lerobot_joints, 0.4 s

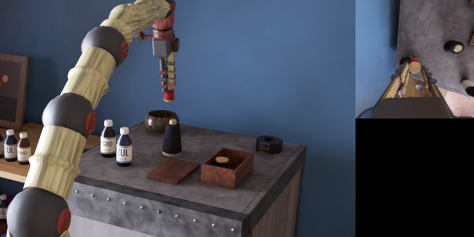R joints -7 39 6 41 1 76 85, 855 113 196, 31 5 -95, -93 -20 -31, 36. Torso joints 438. Camera -861 -720 651, 87 40 -29, 43 -90 4
{"j1.pos": -7.4, "j2.pos": 38.7, "j3.pos": 5.8, "j4.pos": 41.4, "j5.pos": 0.8, "j6.pos": 75.6, "j7.pos": 85.3, "grip.pos": 27, "t1.pos": 438.4}

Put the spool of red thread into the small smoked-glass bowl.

{"j1.pos": -10.1, "j2.pos": 46.7, "j3.pos": 3.8, "j4.pos": 34.4, "j5.pos": 0.0, "j6.pos": 74.2, "j7.pos": 88.1, "grip.pos": 26, "t1.pos": 438.4}
